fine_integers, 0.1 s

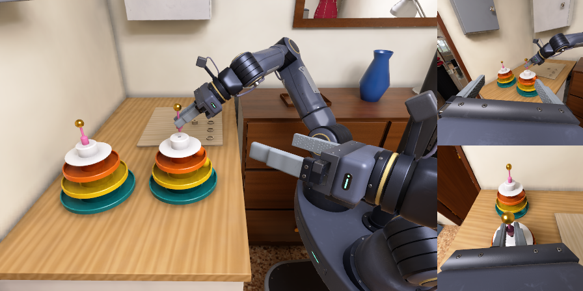R 526 -164 212, 81 6 -58, 7 -100 0, 16. L 356 178 327, 67 -74 -7, -72 -63 -28, 110. Base. Camera 476 495 526, -7 -85 -52, -100 9 -1
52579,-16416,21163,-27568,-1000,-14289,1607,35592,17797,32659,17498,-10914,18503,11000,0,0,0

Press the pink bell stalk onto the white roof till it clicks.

52613,-16367,21018,-27567,-999,-14288,38,35579,17788,32661,17486,-10919,18510,11000,1,2,4
